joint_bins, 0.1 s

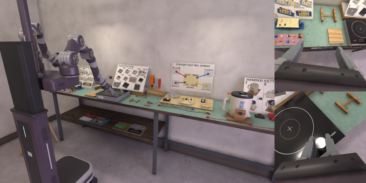R joints -14 45 68 40 82 -27 135, 574 -161 94, 56 -32 -76, -49 -87 0, 31. L joints 39 -9 66 91 -90 -33 -130, 450 347 315, 69 -15 -71, -20 -98 1, 94. Torso joints 796. Base. Camera -704 -1077 575, 86 43 -29, 44 -90 -1

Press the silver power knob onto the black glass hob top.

128 129 127 128 128 128 128 0 128 128 128 128 128 128 128 255 128 128 128 128
